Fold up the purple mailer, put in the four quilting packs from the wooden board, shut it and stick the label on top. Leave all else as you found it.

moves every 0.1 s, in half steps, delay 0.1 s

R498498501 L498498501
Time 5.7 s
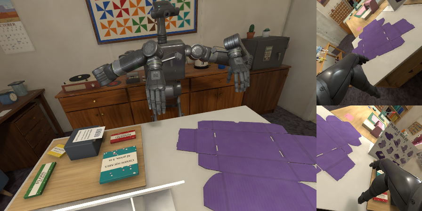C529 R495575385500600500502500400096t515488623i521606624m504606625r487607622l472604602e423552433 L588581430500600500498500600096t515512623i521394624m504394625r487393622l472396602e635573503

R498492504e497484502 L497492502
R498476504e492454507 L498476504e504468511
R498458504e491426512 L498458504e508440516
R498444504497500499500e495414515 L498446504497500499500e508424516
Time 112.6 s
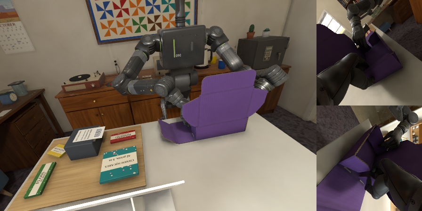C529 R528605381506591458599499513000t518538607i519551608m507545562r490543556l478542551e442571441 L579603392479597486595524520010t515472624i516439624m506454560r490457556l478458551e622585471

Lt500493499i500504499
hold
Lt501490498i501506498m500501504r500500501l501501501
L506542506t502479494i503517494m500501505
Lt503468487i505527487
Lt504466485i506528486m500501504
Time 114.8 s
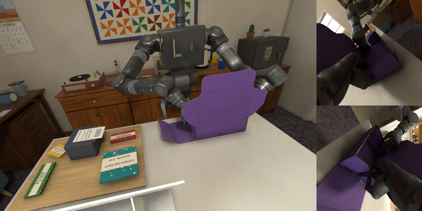C529 R528605381506591458599499513000t518538607i519551608m507545562r490543556l478542551e442571441 L579603392479597486595523520009t515472624i516441624m506454560r490457556l478458551e622585471

Lt501492498i500503499
hold
Lt501484496i501511497m500501504r500501502l501501501
Lt503472490i504521491m500501505l501501502
Lt504465485i506528486m500501504r500500501l500501501
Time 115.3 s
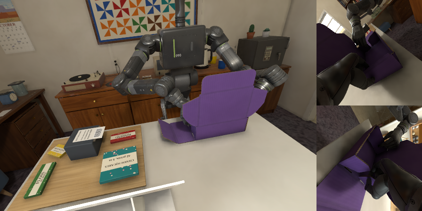C529 R528605381506591458599499513000t518538607i519551608m507545562r490543556l478542551e442571441 L579603392479597486595524520007t515471624i518443624m506454561r490457557l479459552e622585471

L506546506t504465485m500501503r500500499
Lt504464485i502524487l500499499
Lm500501502
Lr500499499
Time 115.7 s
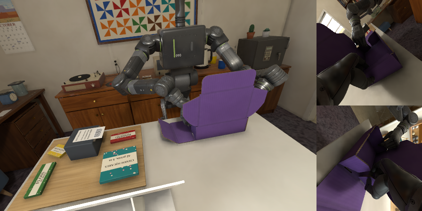C529 R528605381506591458599499513000t518538607i519551608m507545562r490543556l478542551e442571441 L579603392479597486595523520005t515470624i517447623m506453561r490457556l478458551e622585471

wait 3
Lt503471489i503516492
Lt502477492i502511495m500501501
Lt502482495i501507497
L505546504t502485496i500504498
Lt501487497i500503499
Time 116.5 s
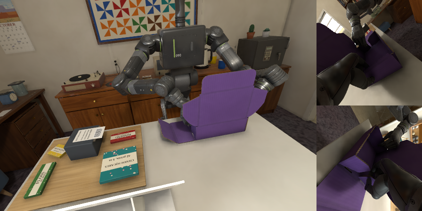C529 R528605381506591458599499513000t518538607i519551608m507545562r490543556l478542551e442571441 L579603392479597486595523520006t515471624i517446623m506453561r490457556l478458551e622585471

Lt501488497i499502499
Lt501489497i499501499
Lt501490498i500501500
Li500501500
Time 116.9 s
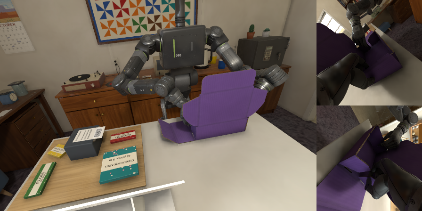C529 R528605381506591458599499513000t518538607i519551608m507545562r490543556l478542551e442571441 L579603392479597486595523520008t515472624i516444624m506453561r490457556l478458551e622585471

Lt501490498i500501500
Lt501491498m500501502
Li500501499
Lm500502503
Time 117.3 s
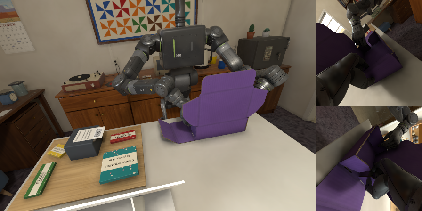C529 R528605381506591458599499513000t518538607i519551608m507545562r490543556l478542551e442571441 L579603392479597486595524520009t515472624i516443624m506454561r490457556l478458551e622585471

Lt502482495i502509496m500502504r500501501l501501501
L505546504505500501500t503471490i504520491r500501502
L503546505506500499500t504463484i505527486r500501501
L502546503m500501503r499500499
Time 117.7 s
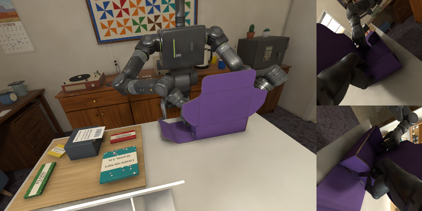C529 R528605381506591458599499513000t518538607i519551608m507545562r490543556l478542551e442571441 L579603392480597486596522520003t515470624i517451621m506454561r490458558l479459552e622585471

L502546503507500500500i504518489m500501502l500499499
L502546503507500500500r500499499
L502546503507500500500m500502501r500499499
L502546503507500500500
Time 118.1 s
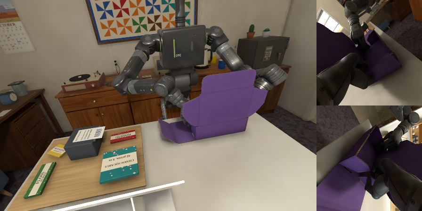C529 R528605381506591458599499513000t518538607i519551608m507545562r490543556l478542551e442571441 L580603392483598486596520520002t515470624i518451621m506453561r490457556l478458551e622584471

L502546503507500500500
hold
L502546503
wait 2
Lt503471489i502512494
Lt503476491i502508496
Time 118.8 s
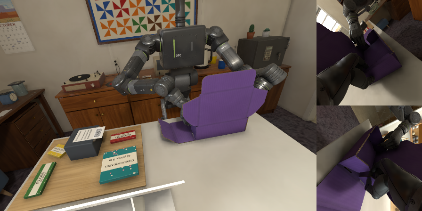C529 R528605381506591458599499513000t518538607i519551608m507545562r490543556l478542551e442571441 L580603392485598486596517520002t515470624i518451621m506454561r490457556l478458551e622584470

L499546503t502480494i500505498
Lt502482495i498502499
Lt502483495i499501499
Lt502484496i499500500
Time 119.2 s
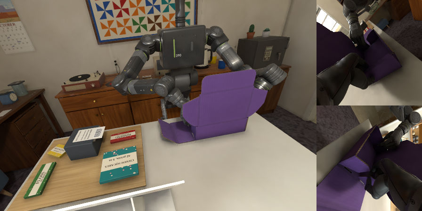C529 R528605381506591458599499513000t518538607i519551608m507545562r490543556l478542551e442571441 L579603392485598487596518520003t515471624i518451621m506454560r490457556l478458551e622584470

Rt502517490 Lt502485496i500499500
Lt502486496
Li500499500
Lt502487497
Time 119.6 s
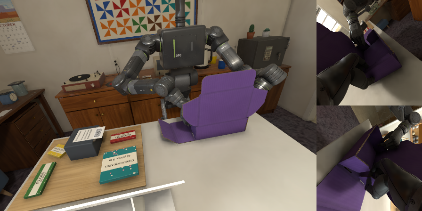C529 R528605381506591458599499513000t518538607i519551608m507545562r490543556l478542551e442571441 L579603392485598487596518520005t515471624i517448622m506454560r490457556l478458551e622584470

hold
L502544503
Lt502478494i501508497m500501504r500501501l500501501
L502544503t504466487i503519491
Lt504463484i504521488m500501503
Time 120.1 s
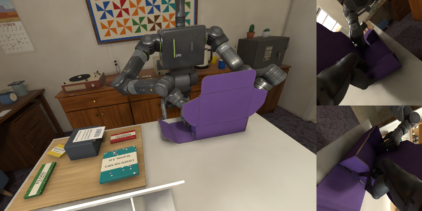C529 R528605381506591458599499513000t518538607i519551608m507545562r490543556l478542551e442571441 L579603392485598487596518520006t515472624i517448622m506454560r490457556l478458551e622584470

Lr500499499l500500499
L502546503t505464484
hold
Ll501499500
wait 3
L502544503
L504540502
L504538502
L505536504
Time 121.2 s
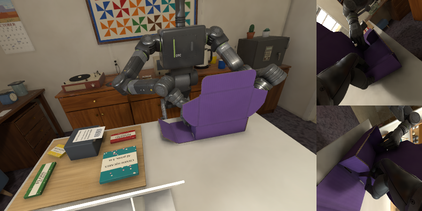C529 R528605381506591458599499513000t518538607i519551608m507545562r490543556l478542551e442571441 L579603392485598487596518520004t515471624i518449622m506454560r490457556l478458551e622584470

L505534504
L504532502
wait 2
L505528504
L503524505
L503522505
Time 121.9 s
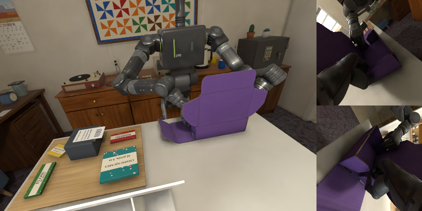C529 R528605381506591458599499513000t518538607i519551608m507545562r490543556l478542551e442571441 L579603392485598487596518520004t514470624i518449622m506454561r490457556l478458551e622584471

L503518505
L503516505
L503512505
hold
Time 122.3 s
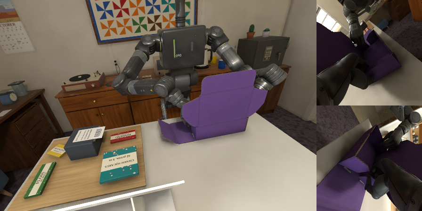C529 R528605381506591458599499513000t518538607i519551608m507545562r490543556l478542551e442571441 L579603392485598488596518520004t514470624i518449622m506454561r490457556l478458551e622584471

hold
hold
L503510505501500506500
L503508505501500509500
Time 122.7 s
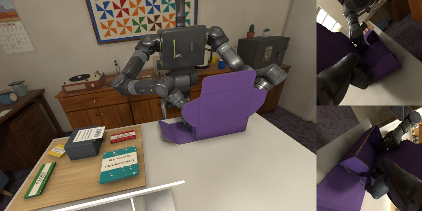C529 R528605381506591458599499513000t518538607i519551608m507545562r490543556l478542551e442571441 L580603392484598488596518520003t514470624i518450621m506453561r490457556l478458551e623584471

L503508505500500512500
L503506505501500513500t505465484i503517490
L503504505501500513500
L503502505500500512500
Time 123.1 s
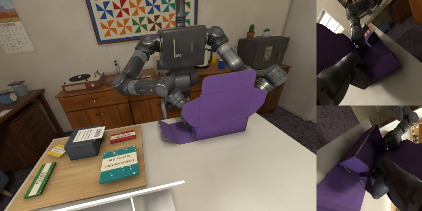C529 R529605381506591458599499513000t518538607i519551608m507545562r490543556l478542551e442571441 L580603392478597487595524520003t514470624i518451621m506453563r490457556l478458551e622585472

hold
L502504503
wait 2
L502508503501498502500
L500510504502498499500
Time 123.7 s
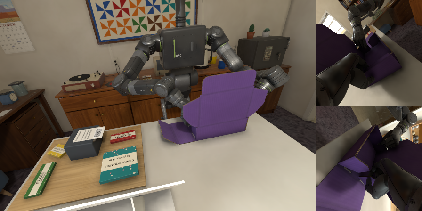C529 R529605380506591458599499513000t518538607i519551608m507545562r490543556l478542551e442571441 L580603392476596487595526520003t514470624i518451621m506453563r490457556l478458551e623586472

L499514503502500496500
L499518503504500495500
L499522503504500495500
L499528503
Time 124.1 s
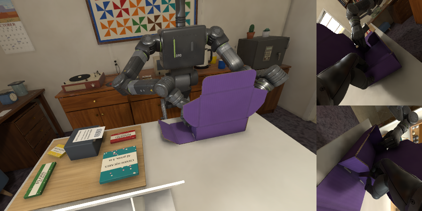C529 R528605381506591458599499513000t518538607i519551608m507545562r490543556l478542551e442571441 L580603392480597487595523520003t514470624i518451621m506453562r490457556l478458551e623585472

L500534504503500498500
L500538504505500497500
hold
L500538504
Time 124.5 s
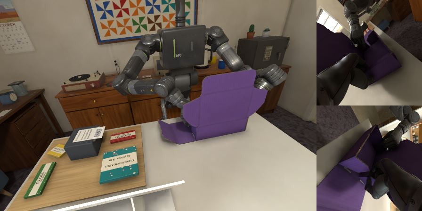C529 R528605381506591458599499513000t518538607i519551608m507545562r490543556l478542551e442571441 L580603392484598487596518520002t514470624i518451621m506453561r490457556l478458551e623584471

hold
hold
hold
L500534504504500502500
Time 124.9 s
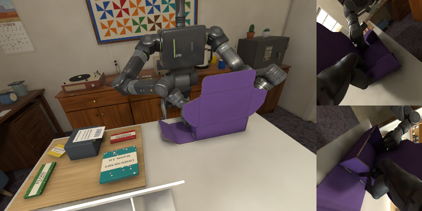C529 R528605381506591458599499513000t518538607i519551608m507545562r490543556l478542551e442571441 L580603392484598487596518520002t514470624i518451621m506454561r490457556l478458551e622584471

L499518503501500502500
L500500500500500500500t503474491i502514492m500501501
L500496500t501491498i501505498m500500501
Lt500501500i499500500
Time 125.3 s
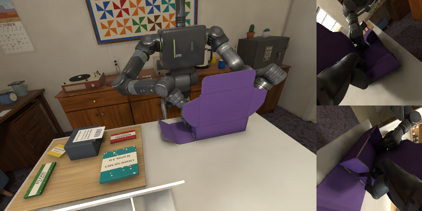C529 R529606381506591458599499514000t518538607i519551608m507545562r490543556l478542551e442571441 L580603392486598488597516520002t514469624i519450622m506453562r490457556l478458551e623584471

Lt500502500i499499500
Lt500502499i500499499
Lt500502500i500498500
Lt500504500i499492502m500501503r500501502l500501501
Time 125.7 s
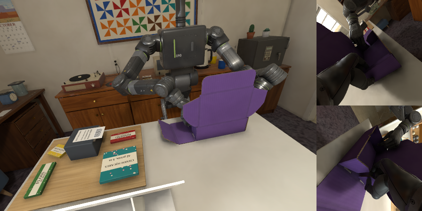C529 R529605381506591458599499513000t518538607i519551608m507545562r490543556l478542551e442571441 L580603392485598487596518520007t514473624i518448621m506453562r490457556l478458551e623584471

Li498487503m500501505r500502505l500500503
Lt501502500i498488502m500502507r500501504l500501503
Lt501500500i499492501m500502511r500503504l501502506
Lt501498500i499497501m500501511r500501506l501502506
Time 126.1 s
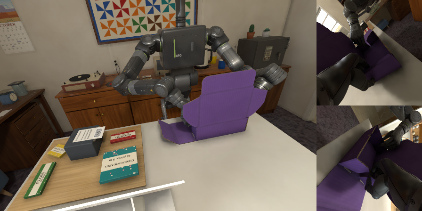C529 R529605381506591458599499513000t518538607i519551608m507545562r490543556l478542551e442571441 L580603392484598487596518520015t514476624i516436624m506455566r490458560l478459554e623584471

L499498503503500493500t501493500i500504500m500500506r500501504l501501504
L500492504507500484500t501485497i501513497m500499501r500499500l500500499
L500488504508500479500t502479494i503520493m500499498r500500497
L502482503506500480500t499505501i499494501m500500503r500500501l500500501
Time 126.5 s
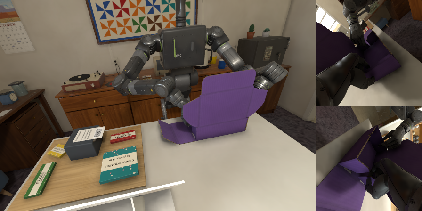C529 R529606381506591458599499513000t518538607i519551608m507545562r490543556l478542551e442571441 L580602392489599489597513521006t516469623i516439624m506457571r490460565l479461559e623583470

L502486503504500488500t499510502i498487503m500500503l500500502
Lt499511502i498486503m500500503
Lt500504501i499496501m500500501r500500501l500500501
hold
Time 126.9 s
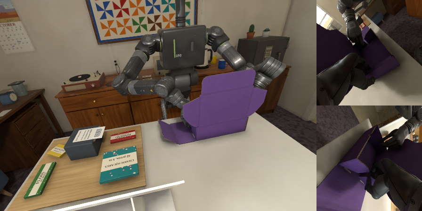C529 R529606380506591458599499513000t518538607i519551608m507545562r490543556l478542551e442571441 L581600393498600492598504521016t515475624i515431625m506457574r490460565l478461559e623580467

Lt500498500i500502500
hold
L499498503t500497500
L499500503502498496500t500499500i500502500
L499502505502496492500t500497500i500503500
Lt500495500i500506500
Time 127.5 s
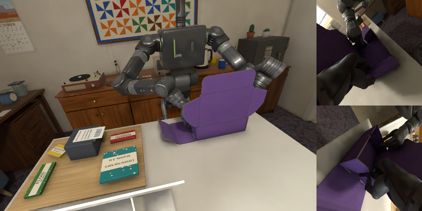C529 R529606380506591458599499513000t518538607i519551608m507545562r490543556l478542551e442571441 L581600393499600493598503522013t515472625i515433626m506457574r490460566l478461560e623580467

Lt500495500i500506500
Lt500495500i501506500
Lt500495500i501506500
Lt500495500i501506500
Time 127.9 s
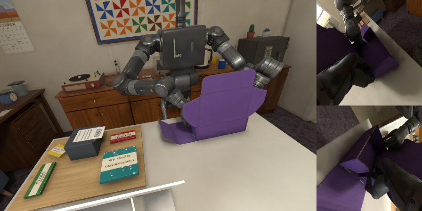C529 R529606380506591458599499513000t518538607i519551608m507545562r490543556l478542551e442571441 L581600393502600493597500523003t515466625i516440626m506457574r490460566l478461560e623580467

Lt500495500i501506500
Lt500496498i500505498
Lt501488496i502512495m500500498r500500498l501500498
Lt502481493i503518492m500500497r500500497
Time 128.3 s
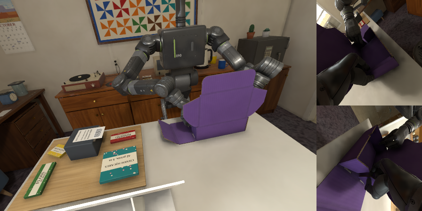C529 R529606381506591458599499513000t518538607i519551608m507545562r490543556l478542551e442571441 L581600393502600493597500523000t515465625i516443626m506457574r490460566l478461560e623580467

Lt502479492i504519492m500500497r500500497l501500497
Li504520492m500500497r500500497
Lm500500497r500500497l500500498
Li497520491m500500497r500500497l500500498
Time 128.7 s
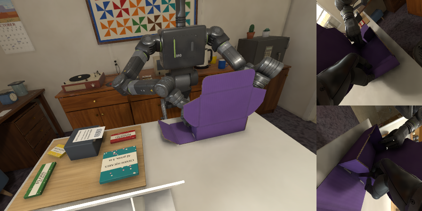C529 R529606381506591458599499514000t518538607i519551608m507545562r490543556l478542551e442571441 L581600393502600493597500523000t516463624i518445626m506457570r490460562l479461556e623580467

Lm500500497r500500497l500500498
L500502500
L501508502m500500497r500499498l500499498
L499508503
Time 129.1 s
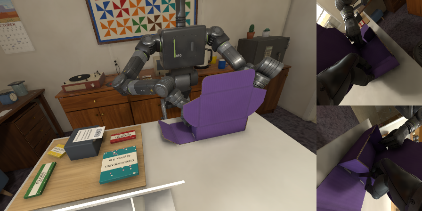C529 R529606381506591458599499513000t518538607i519551608m507545562r490543556l478542551e442571441 L581600393502600493597500523000t518463624i522445626m506457567r490460559l479461554e623580467

hold
Ri504483486 Lt501480492m500499498r499499498l500499498
hold
hold
Li498520490m500499499r500498499
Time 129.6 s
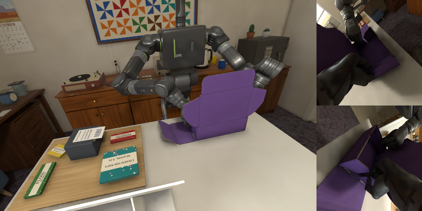C529 R529606381506591458599499514000t518538607i519551608m507545562r490543556l478542551e442571441 L581600393501600493597500523000t518463624i522445626m506456563r490459556l478459551e623580467

R498498501t502513493i503486490
Rt501505498i501495497
Rt500499500i500501500 Lt505479492i503518492
Rt500498500
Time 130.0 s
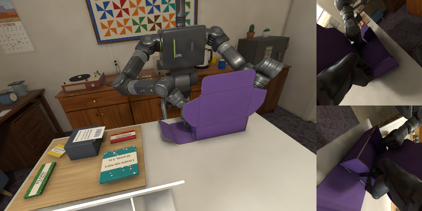C529 R528606381506591458599499514000t518537607i519552608m507545562r490543556l478542551e442571441 L581600393502600493597500523000t515464624i518445625m507455562r490457556l478459551e623580467

Rt500497500i500502500
Rt500497500i500502500 Li496520490
Rt500494501i499507500m500500502r500499501l500499501
Rt499491501i498513500m500499506r500500503l500500503
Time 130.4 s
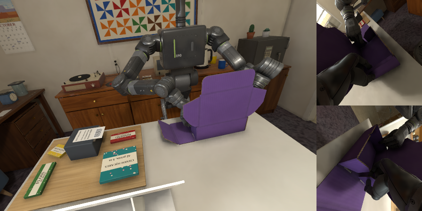C529 R528606380506591458599499514001t518534607i519554608m507545563r490543556l478542551e442571441 L581600393502600493597500523000t518464624i521445625m506455562r490457556l478459551e623580467

Rm500498507r500500504l500499504 Lt503479492i500519492
Rt500498499m500499507r500499503
Rm500500505r500497504l501497504
R501498502m500501504r500498504l501498503 Li498520490
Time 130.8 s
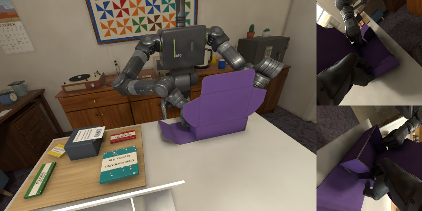C529 R528606380506591458599499514012t517527607i517566608m507543572r490541561l478540556e442571441 L581600393502600493597500523000t518463624i522445626m506455562r490457556l478459551e623580467

R501490502r500499505l501499503
R500454504r500500502
R497418507502500499500r500500502
R477414521513498494500l500500501 Lt504479492i499520491
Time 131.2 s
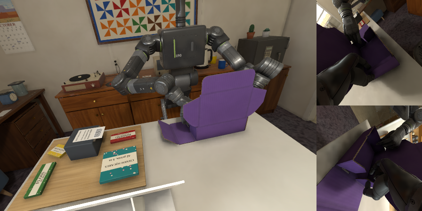C529 R528597381507591458599499514013t517527607i517567608m507544574r490540565l479539559e441568440 L581600393502600493597500523000t518463624i521445625m506455562r490457556l478459551e623580467

R456436536527494491500
R441450542534494487500
R442456540534494487500 Li501519492
R463472527523496491500
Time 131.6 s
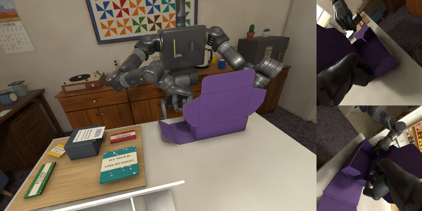C529 R519586389515596477598488516013t517527607i517567608m507544574r490540566l479539560e433564442 L581600393502600493597500523000t517463624i520445626m506455562r490457556l478459551e623580467

R486488511 Li500520491
Li496522489
Lt503480492i498521490
Lt508480492i504518492
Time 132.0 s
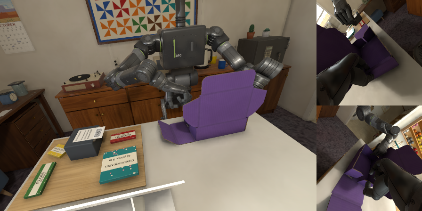C529 R517585390517597481598486516013t517527607i517567608m507544574r490540566l479539560e432563443 L581601393502600493597500523000t516463624i517444626m507455562r490457556l478459551e623580467

hold
Lt505480492i500521490
R503498505 Li496523489
Li498522490
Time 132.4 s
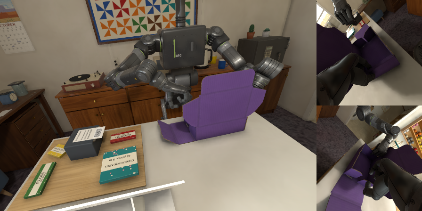C529 R517585391517597482598486516013t517527607i517567608m507544574r490540566l479539560e432563443 L580601393502600493597500523000t517463624i517444625m507455562r490457556l478459551e623580467

Li502519492
hold
R501498502
hold
Rt500499501i500501502
Rt500494508i498509510
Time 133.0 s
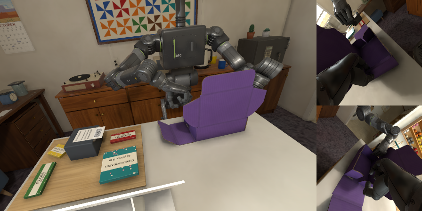C529 R517585391517597482598486516013t517527607i517567609m507544574r490540566l479539560e432563443 L581601393502600493597500523000t516462624i516444626m507455562r490457556l478459551e623580467

Rt500480516i497523516
Rt500470515i499530512
Rt501471507i501523504
Rt499481500i501511500
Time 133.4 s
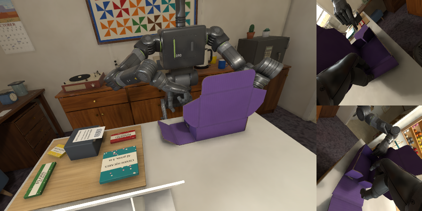C529 R517585391517597482598486516059t518497624i515599625m507544574r490540566l479539560e432563443 L581601393502600493597500523000t517462624i516444626m507455562r490457556l478459551e623580467

Rt497491499i500507499
hold
Rt499499500
hold
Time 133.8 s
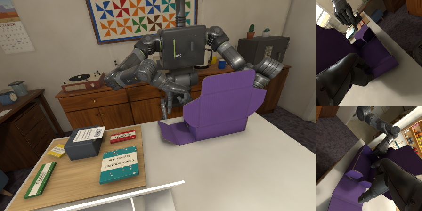C529 R517585391517597482598486516072t515488623i515606624m507544574r490540566l479539560e432563443 L581601393502600493597500523000t517462624i516444626m507455562r490457556l478459551e623580467

R496498498502506499500t500504501i500495501
R485498490508516498500
R476500484512524497500t500504501i500496501
R471500480512528497500t500506501i500493501
R473500482511530496500t500506500i500493500
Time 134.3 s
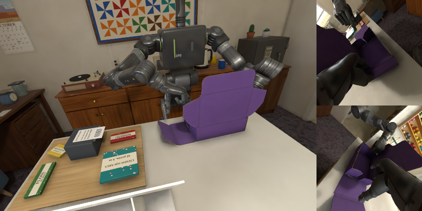C529 R514585389517597485599484506065t515492624i515601625m507544574r490540566l479539560e431563444 L581601393501600493597500523000t517462624i516444626m507455562r490457556l478459551e623580467

R473500482511528496500i500495500
R473500482511528496500t500503500i500495500
R474500481512528497500t500505500i500494500
R473500482512530497500t500505500
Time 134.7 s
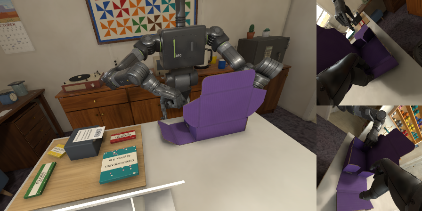C529 R509586385517598490597482485055t515499624i515593625m507544574r490540566l479539560e428563446 L581601393502600493597500523000t517462624i517444626m507455562r490457556l478459551e623580467

R473500482512528497500t500504500i500495500
R473500482511528496500t500504500i500494500 Lt505481493i503520492
R473500482511528496500t500504500i500494500
R473500482512528497500t500504500i500495500
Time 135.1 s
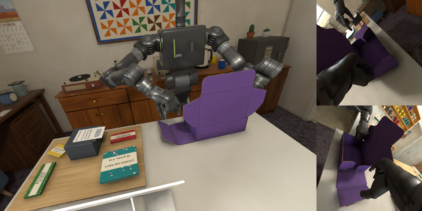C529 R503586381518598495591481464045t515504625i515585625m507544574r490540566l479539560e425562448 L581601393502600493597500523000t517462624i518444626m507455562r490457556l478459551e623580467

R474498481512528497500t500504500i500495500 L502506503i501522490
R475502485510526497500t500504500i500495500
R476506491507520496500t500504500i500495500
R479512496506516494500t500504500i500495500 Lt506481493i504519492
